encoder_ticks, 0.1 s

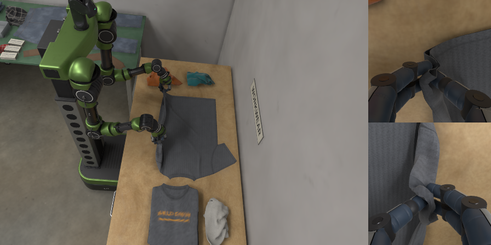R joints 6 -10 133 12 -86 164, 428 -231 963, 0 0 -100, -97 -24 0, 0, tips 0 -9 146, 12 4 147, -12 4 147. L joints 11 -12 121 18 -74 153, 438 254 886, -1 -1 -100, 96 -29 -1, 0, tips 0 6 146, 12 -6 148, -12 -7 147. Torso joints 663. Base. Camera 467 -1092 2432, 7 57 -82, 99 3 10
2112,1939,3564,2190,1073,3912,0,0,-9,146,12,4,147,-12,4,147,2169,1916,3430,2256,1202,3792,0,0,6,146,12,-6,148,-12,-7,147,663,0,0,2048

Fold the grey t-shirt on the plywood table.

2110,1981,3524,2196,1075,3905,0,0,20,128,12,-21,134,-12,-18,134,2163,1931,3410,2249,1216,3801,0,0,-23,127,12,18,135,-12,17,135,663,0,0,2048
